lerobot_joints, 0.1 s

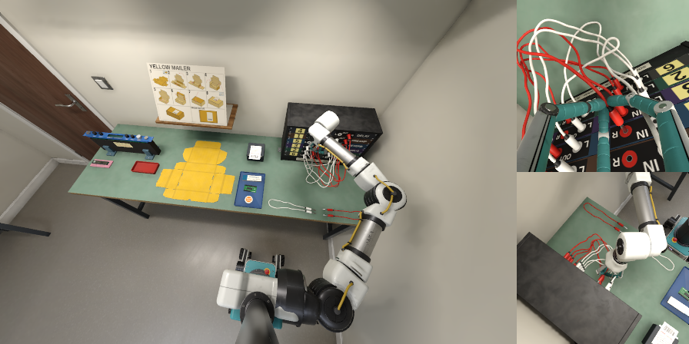R joints 102 34 -95 81 82 -89 14, 746 -249 1040, 22 -17 -96, 83 55 10, 1, tips 0 -2 200, 11 7 199, -4 4 201. Torso joints 351. Base. Camera 78 3 1860, 50 8 -86, 16 -99 0
{"j1.pos": 101.8, "j2.pos": 33.8, "j3.pos": -95.5, "j4.pos": 80.9, "j5.pos": 81.7, "j6.pos": -89.5, "j7.pos": 14.0, "grip.pos": 0, "thumb_x.pos": 0.0, "thumb_y.pos": -1.7, "thumb_z.pos": 199.8, "index_x.pos": 10.6, "index_y.pos": 7.2, "index_z.pos": 199.3, "middle_x.pos": -4.3, "middle_y.pos": 3.9, "middle_z.pos": 201.2, "t1.pos": 351.2, "forward.pos": 0.0, "left.pos": 0.0, "turn_left.pos": 0.0}

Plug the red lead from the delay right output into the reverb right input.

{"j1.pos": 101.8, "j2.pos": 33.8, "j3.pos": -95.4, "j4.pos": 80.8, "j5.pos": 81.7, "j6.pos": -89.5, "j7.pos": 14.0, "grip.pos": 5, "thumb_x.pos": 0.0, "thumb_y.pos": 12.1, "thumb_z.pos": 194.3, "index_x.pos": -4.0, "index_y.pos": -2.6, "index_z.pos": 193.0, "middle_x.pos": 13.9, "middle_y.pos": -7.9, "middle_z.pos": 192.0, "t1.pos": 351.2, "forward.pos": 0.0, "left.pos": 0.0, "turn_left.pos": 0.0}
